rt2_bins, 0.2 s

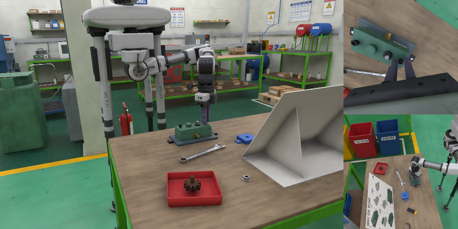R 593 207 76, 0 0 -100, -63 77 0, 19. Base. Camera 1435 -237 414, -90 31 -31, 34 94 -3

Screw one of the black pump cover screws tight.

0 128 128 128 128 128 219 211 128 128 128
